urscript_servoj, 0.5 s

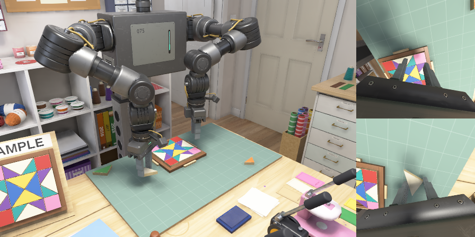R joints 98 33 -124 108 -59 -3 -47, 485 -262 66, 1 0 -100, 49 -87 1, 38. L joints 95 -2 -110 102 -70 0 79, 431 0 98, 1 0 -100, 91 -41 1, 42. Torso joints 759. Base. Camera 1165 -604 604, -74 52 -42, 58 82 0
servoj([1.7046, 0.5742, -2.1700, 1.8793, -1.0353, -0.0530, -0.8245]) # right
rq_move(167) # right
servoj([1.6531, -0.0312, -1.9153, 1.7837, -1.2152, -0.0001, 1.3778]) # left
rq_move(158) # left
set_torso([0.759])
set_base([0.000, 0.000, 0.0000])

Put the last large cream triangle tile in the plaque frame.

servoj([1.6701, 0.2657, -2.1251, 2.1877, -1.0755, -0.2164, -1.0042]) # right
rq_move(181) # right
servoj([1.8150, 0.2113, -1.9178, 2.1386, -1.1972, 0.0444, 0.8277]) # left
set_torso([0.757])
set_base([0.000, 0.000, -0.0002])
